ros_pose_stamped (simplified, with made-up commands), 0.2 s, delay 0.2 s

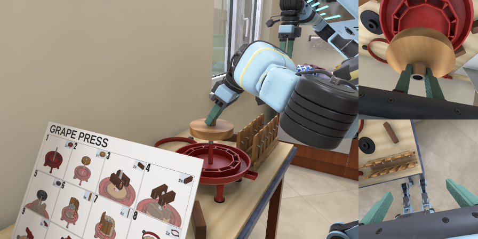R 412 -130 1175, 0 0 -100, 0 -100 0, 110. L 497 340 1020, 50 5 -86, -9 100 0, 27. Base. Camera 149 1008 1264, 55 -78 -31, -82 -57 -1
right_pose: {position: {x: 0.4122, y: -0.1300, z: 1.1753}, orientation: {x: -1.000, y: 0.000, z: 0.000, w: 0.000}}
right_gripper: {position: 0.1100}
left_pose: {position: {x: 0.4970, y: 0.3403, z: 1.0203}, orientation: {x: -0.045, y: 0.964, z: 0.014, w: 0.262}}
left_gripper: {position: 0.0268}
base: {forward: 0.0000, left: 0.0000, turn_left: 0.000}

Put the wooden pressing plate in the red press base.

right_pose: {position: {x: 0.4121, y: -0.1301, z: 1.1753}, orientation: {x: -1.000, y: 0.000, z: 0.000, w: 0.000}}
left_pose: {position: {x: 0.4963, y: 0.3395, z: 0.9431}, orientation: {x: -0.045, y: 0.964, z: 0.014, w: 0.262}}
left_gripper: {position: 0.0002}
base: {forward: -0.0001, left: 0.0001, turn_left: 0.000}
